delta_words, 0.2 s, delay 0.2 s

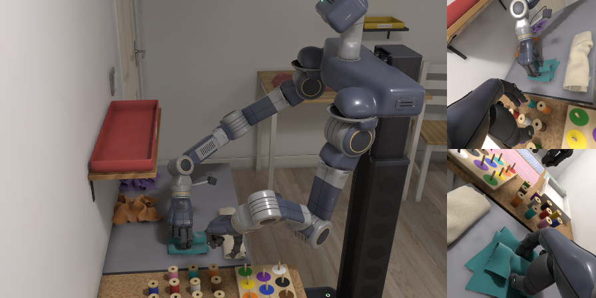R -116 924 1206, -3 100 -1, 9 -1 -100, 37, tips 15 19 124, 24 70 125, 6 71 125, -10 40 66, -21 38 60. L 5 800 1011, -8 100 6, 76 10 -64, 44, tips 15 -17 124, 24 -77 125, 7 -77 125, -10 -40 66, -21 -39 59. Base. Camera 942, 0 44 90, 100 0 0

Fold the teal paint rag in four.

R left 1 away 4 open 11t500493500i500506500m500505500r500500500l500501499 L right 0 open 1t500501500i500501500m500501500r500500500l500500500 B500500500
